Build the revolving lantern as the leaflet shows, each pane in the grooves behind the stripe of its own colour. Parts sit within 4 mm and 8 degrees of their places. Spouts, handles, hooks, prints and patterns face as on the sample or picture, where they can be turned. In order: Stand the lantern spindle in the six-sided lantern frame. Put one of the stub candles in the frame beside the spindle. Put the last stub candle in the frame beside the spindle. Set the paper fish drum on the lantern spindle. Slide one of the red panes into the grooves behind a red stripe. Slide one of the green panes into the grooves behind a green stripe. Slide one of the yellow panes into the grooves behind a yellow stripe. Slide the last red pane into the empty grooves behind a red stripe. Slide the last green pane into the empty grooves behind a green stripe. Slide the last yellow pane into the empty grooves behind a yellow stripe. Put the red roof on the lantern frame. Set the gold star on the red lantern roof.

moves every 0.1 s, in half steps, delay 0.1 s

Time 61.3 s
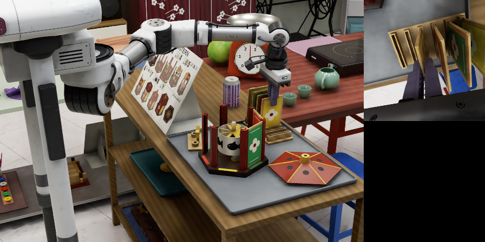C526 R570699675498600507463492592004e480638669

R498498500
R500488498
R500476498
R502462498
R500448496e502470496
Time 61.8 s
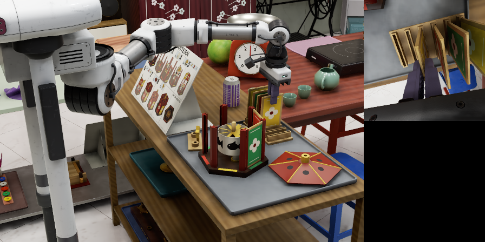C526 R570696675498600507463492592004e480636669

R495428490498504500500e498456494
R487410483498510500500
R470404472498520500500
R454412460496532500500
R435428451494542500500e437466515
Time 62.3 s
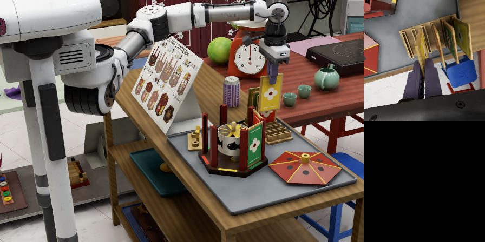C526 R566674670499600506473494596004e474625669

R423444446494548500500e427474518
R417456442494550500500e427482516
R419462444492550500500e431492514
R433474454494542502500e445500511
R452490467496530502500e464506508
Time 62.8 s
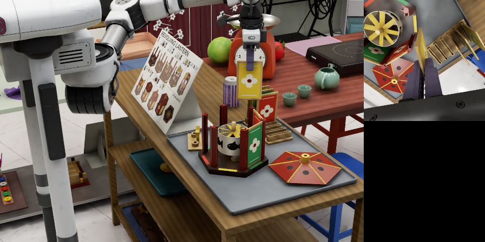C526 R546661657501600501516499599004e456621673

R475504481496516502500e480506505
R490510493
R498510498
R500504500500500500500
hold
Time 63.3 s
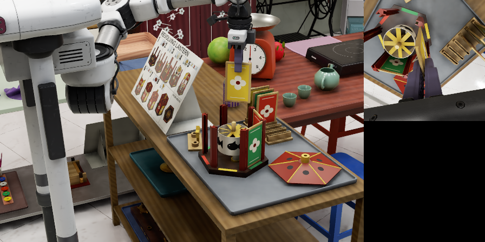C526 R541662653500600499526501597004e454622674

hold
R500508500
R502516500502500498500
R500522500
R500526500
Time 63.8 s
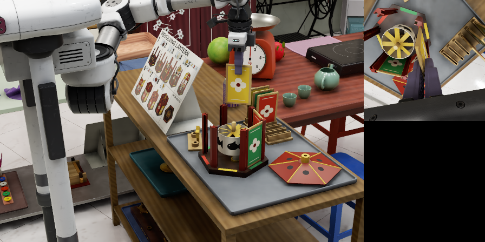C526 R541664653501600500526500597004e453623674

R500534502
R500546500
R500562500e496528506
R500576500e496532506
R500582500498500500500e494540508
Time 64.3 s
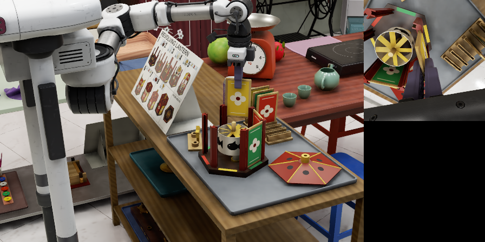C526 R541681653500600500526500597004e453630676

R500582500e498538506
R500574500
R500562500
R500538500
R500520500
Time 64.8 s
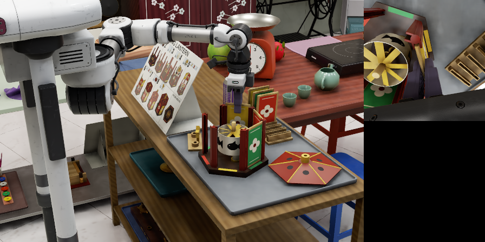C526 R541696653500600499526501597004e452639677

R500508500
hold
hold
R500500500500500500512
hold
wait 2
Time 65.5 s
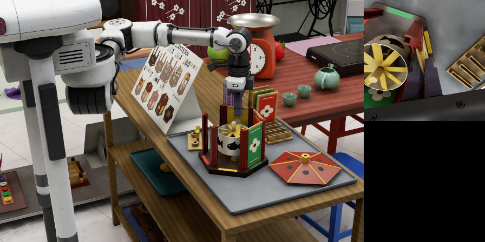C526 R541697653500600500526500597013e452640677

hold
hold
hold
R500488500
R502474500
R504452504500496500500
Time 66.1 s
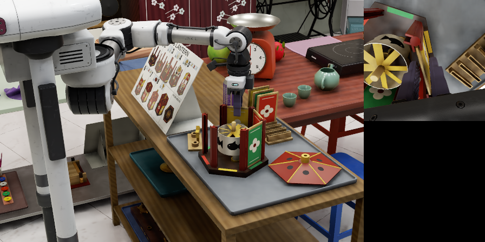C526 R541694653500600500526500597016e452638677

R511440511500492500500e508466496
R530452532502480500500e524466493
R549476553504466500500e543476490
R564494567506456500500
R572498574508452500500
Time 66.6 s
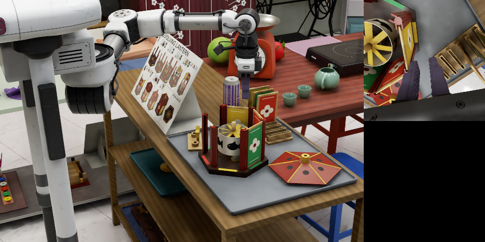C526 R551685663500600502503498600016e460632675

R572500578506450502500
R570502574506450502500e575496476
R555508561506460502500
R540512544506472500500
R521516525504484500500
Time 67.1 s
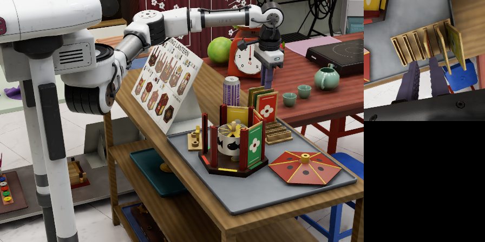C526 R567686680497600506465493594016e478633669

R509514512
hold
hold
hold
hold
R500508500
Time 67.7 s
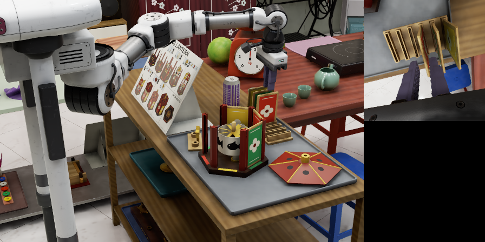C526 R568687681497600507463492593016e479634669

R500518500
R498530502
R498538504
R498540502e496514502
R500536502
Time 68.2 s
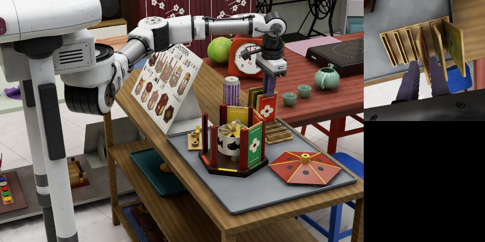C526 R568695682497600507463492593016e478637670

R500524502
R500514502500500500484
hold
R500502500
hold
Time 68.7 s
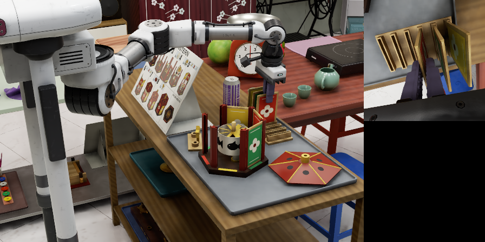C526 R568699682497600507463492593004e479639670

hold
hold
R500498500
R500490500
R500476498
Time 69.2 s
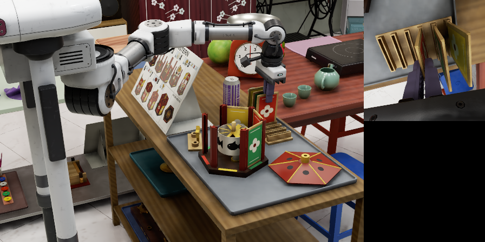C526 R568698682497600507463492593004e478639670

R500464496
R500452496
R500432494500498500500e500466496
R497414488500494500500e500450492
R489404479500488500500e492446492
